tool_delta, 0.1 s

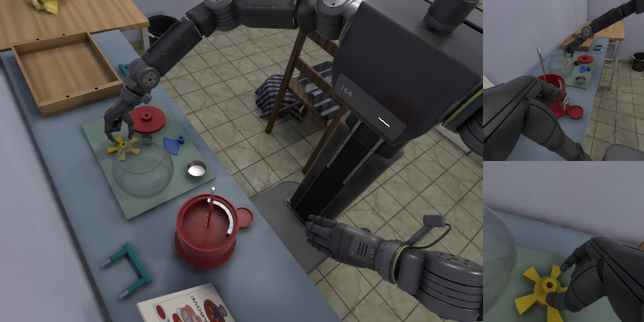R -256 693 548, 13 91 -39, -94 0 -33, 21, tips 13 16 104, 13 63 105, 5 37 62, -8 34 55, -18 33 50. L 265 487 213, 12 82 56, 98 0 -22, 81, tips 13 10 103, 18 -89 104, 3 -90 105, -11 -90 102, -24 -88 86. Base. Camera 1528, 13 80 58, 99 -16 0

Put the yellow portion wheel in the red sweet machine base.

R501500521500500500501t500500500i500501500m500500499r500500501l500500500 L500500500 B500500500
